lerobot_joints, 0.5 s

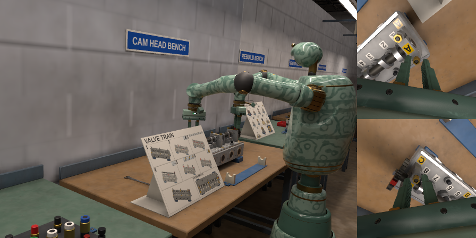R joints 112 30 -113 110 -106 86 -164, 427 -117 204, 0 0 -100, -57 82 0, 22. L joints 110 31 -120 68 -96 88 121, 585 255 205, 0 -1 -100, 91 42 0, 22. Torso joints 367. Base. Camera 119 1770 534, 33 -93 -16, -94 -35 6
{"right_j1.pos": 112.2, "right_j2.pos": 30.2, "right_j3.pos": -112.8, "right_j4.pos": 110.0, "right_j5.pos": -105.9, "right_j6.pos": 85.7, "right_j7.pos": -164.0, "right_grip.pos": 20, "left_j1.pos": 109.5, "left_j2.pos": 30.8, "left_j3.pos": -119.5, "left_j4.pos": 68.3, "left_j5.pos": -95.6, "left_j6.pos": 88.3, "left_j7.pos": 120.7, "left_grip.pos": 20, "t1.pos": 367.1, "forward.pos": 0.0, "left.pos": 0.0, "turn_left.pos": 0.0}

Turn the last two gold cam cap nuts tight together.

{"right_j1.pos": 111.3, "right_j2.pos": 30.1, "right_j3.pos": -113.3, "right_j4.pos": 109.9, "right_j5.pos": -106.6, "right_j6.pos": 84.8, "right_j7.pos": -163.5, "right_grip.pos": 0, "left_j1.pos": 108.7, "left_j2.pos": 30.5, "left_j3.pos": -119.6, "left_j4.pos": 68.3, "left_j5.pos": -96.1, "left_j6.pos": 87.4, "left_j7.pos": 121.6, "left_grip.pos": 0, "t1.pos": 367.1, "forward.pos": 0.0, "left.pos": 0.1, "turn_left.pos": 0.0}
